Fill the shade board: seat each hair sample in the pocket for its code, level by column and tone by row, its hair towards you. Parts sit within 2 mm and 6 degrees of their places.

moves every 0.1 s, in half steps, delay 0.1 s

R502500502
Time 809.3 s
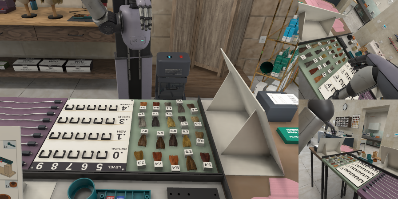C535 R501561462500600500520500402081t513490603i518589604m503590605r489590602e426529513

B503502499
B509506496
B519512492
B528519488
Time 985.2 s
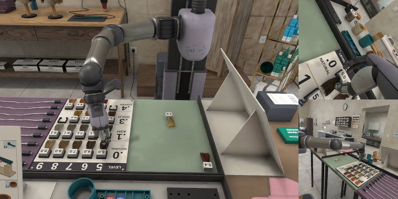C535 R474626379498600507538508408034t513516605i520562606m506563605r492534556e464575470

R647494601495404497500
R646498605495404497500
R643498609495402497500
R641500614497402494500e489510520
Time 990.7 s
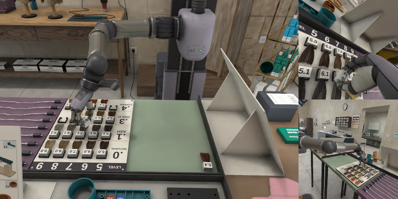C535 R443625394501600500429501430022t512521605i520555606m505557605r492535550e456575487

R383508575500610502500
R403520574500600502500e503508490
R423530567502588502500e504514485
R447534554502566502500
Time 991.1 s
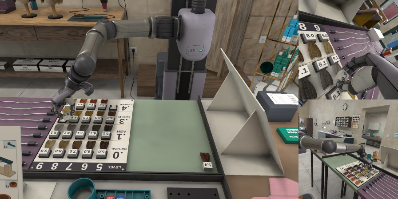C535 R425627405500600500402500478022t512521605i520555606m505557605r492535550e456575486

R465530537502546502500
R483520523500526502500
hold
hold
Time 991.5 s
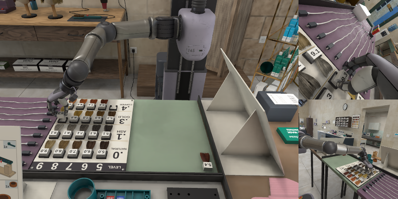C535 R419632411500600501400500503022t512521605i520555606m505557605r492535550e457577484

R500500502500502500500
hold
hold
hold
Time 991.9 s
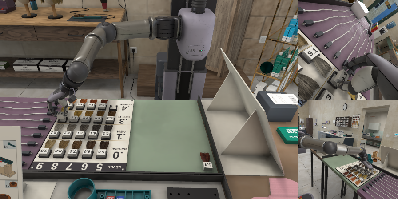C535 R419632411500600501400500505022t512521605i520555606m505557605r492535550e457577484

R502506502
R502516502498502500500
R502522502t500507499m501498499
R502522502
R502518502
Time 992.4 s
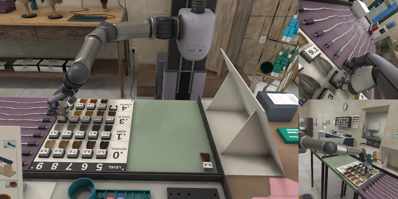C535 R419634411500600500400500505022t512521605i520555606m505557605r492535550e457577484

R502514502t501506499i499496499
R502510502t500502500i500499500m500499500
Rt500499500i500501500m500501500
Rt500498500i500502500m500502500
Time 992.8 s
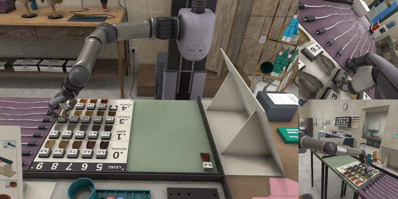C535 R419637411500600500400500506023t512520605i520555606m506557605r492535550e457578484

Rt500497500i500504500m500504500
R502500500t500496500i500505500m500505500
Ri500506499m499504500r500499502
Rt501498499r500499504
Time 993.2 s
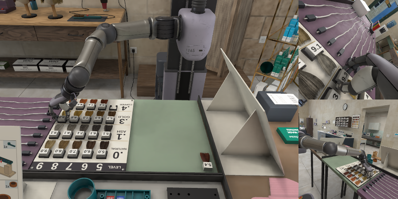C535 R419637411500600500400500506031t512517605i521560606m506561605r492535550e457578483

Rr500499504
R502496502r500500503
R502488502
R504476501r500500502
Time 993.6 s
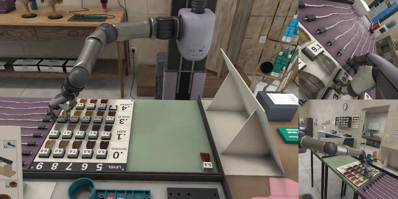C535 R419637411500600500400500506035t513516604i521563605m505563605r492534554e457578483

R514458496500496500500t500505500i499498500m500498500r499500500
R529444488500490500500t500502500r500500501
R557438474500478500500t500503500r500500499
R587442458500468498500t500499500r500500501
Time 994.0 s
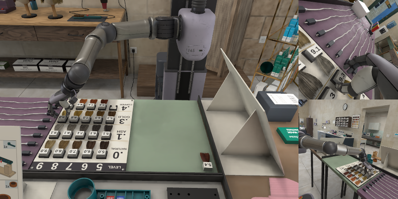C535 R421631410500600500400500503031t513518604i520562605m505561605r492534555e456576484

R621458443500456498500
R648474431499448496500
R665488426501442496500
R673494423501440496500e524492452
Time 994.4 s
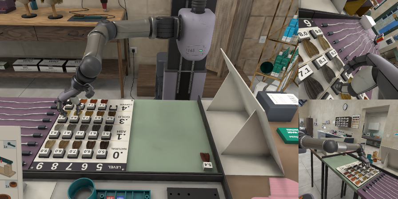C535 R438625401501600500402501481031t513517604i520561605m505561605r492534556e458574481

R677498423501440496500e530494443
R679498424501440496500e536496438
R680498426501438496500e543496431
R682498428501438496500e551492428
